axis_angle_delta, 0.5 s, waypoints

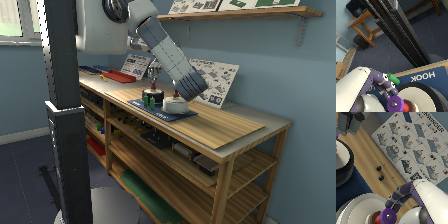R 431 -97 955, -1 0 -100, 92 39 -1, 30, tips 14 25 124, 24 70 125, 6 70 125, -10 41 58, -22 41 53. L 434 114 956, 0 0 -100, 91 41 0, 30, tips 16 -25 124, 24 -71 126, 6 -69 125, -9 -40 58, -22 -40 52. Base. Camera -333 -915 1208, 62 71 -33, 77 -64 5

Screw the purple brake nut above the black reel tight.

right position: 0.1 0.0 0.1; rotation: 0.00 0.00 1.00 62.3; gripper: 3.6; thumb: 0.1 -0.3 0.0; index: 0.0 0.2 0.0; middle: 0.0 0.3 0.0; ring: 0.0 -0.1 0.7; little: 0.1 -0.2 0.5
left position: -0.2 0.1 0.0; rotation: 0.00 0.00 1.00 62.9; gripper: 3.7; thumb: -0.1 0.4 0.0; index: 0.0 -0.2 0.0; middle: 0.0 -0.2 0.0; ring: -0.1 0.0 0.6; little: 0.0 0.0 0.6
base: 0.0 0.0 0.0
